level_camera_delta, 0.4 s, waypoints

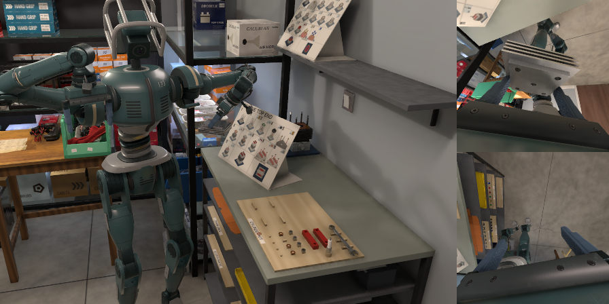R -415 424 1183, 0 100 0, -82 0 -57, 110. L -50 573 1659, -56 81 18, -32 -1 -95, 88. Base. Camera 842, 0 40 92, 100 -1 0

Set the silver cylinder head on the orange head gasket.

R500500499 L528619410501532500488 B500500500
